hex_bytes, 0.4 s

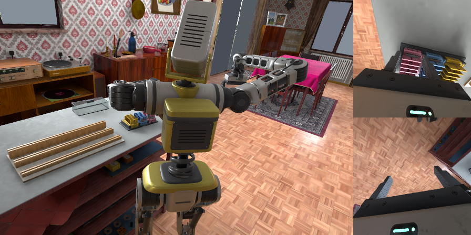R 352 414 1164, 0 100 0, -98 0 -19, 110. L -89 629 1270, 0 100 0, -74 0 -67, 57. Base. Camera 684, 5 44 89, 99 -10 0

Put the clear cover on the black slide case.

8008008008008008000008017FF7C78008008006EE800800800
